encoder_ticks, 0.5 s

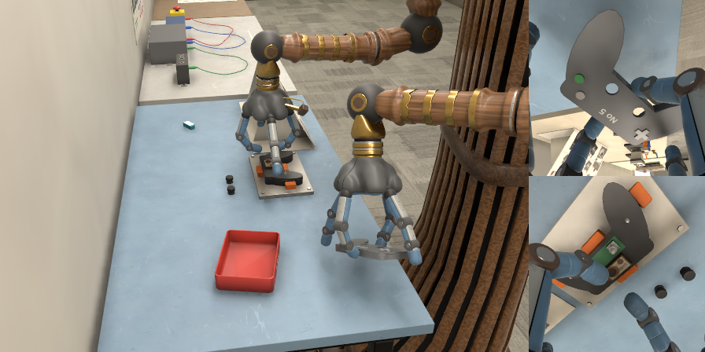R joints 23 -10 -40 103 -6 -95 6, 449 -80 83, 0 0 -100, 99 17 0, 33, tips 0 -26 163, 146 0 157, 0 26 163, -146 0 157. L joints -52 -42 17 121 -10 -96 75, 249 360 91, 1 45 -89, -79 -54 -28, 51, tips 0 36 178, 117 0 177, 0 -34 178, -117 0 177. Torso joints 677. Base. Camera 422 1212 740, 3 -87 -49, -100 -2 -2
2313,1935,1594,3220,1978,967,2118,33,0,-26,163,146,0,157,0,26,163,-146,0,157,1462,1566,2243,3419,1933,958,2900,51,0,36,178,117,0,177,0,-34,178,-117,0,177,677,0,0,2048

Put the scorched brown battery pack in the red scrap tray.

2313,1936,1594,3221,1978,966,2117,33,0,-26,163,146,0,157,0,26,163,-147,0,157,1478,1510,2254,3417,1929,1005,2911,36,0,7,162,116,0,177,0,7,151,-116,0,177,676,0,0,2048
